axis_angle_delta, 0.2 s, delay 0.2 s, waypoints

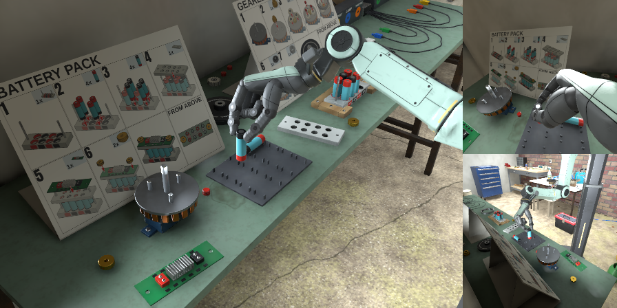R 244 488 116, -54 34 -77, 54 84 0, 5, tips 20 39 148, 21 74 150, 8 54 77, -13 50 69. Base. Camera -537 393 642, 79 12 -60, 14 -99 -1

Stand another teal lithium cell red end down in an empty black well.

position: 6.6 -4.6 3.1; rotation: -0.04 0.25 0.97 0.7; gripper: 0.0; thumb: 0.1 1.2 -0.4; index: 0.2 -1.2 -0.3; middle: 0.0 0.0 0.0; ring: 0.0 0.0 0.0
base: 0.0 0.0 0.0
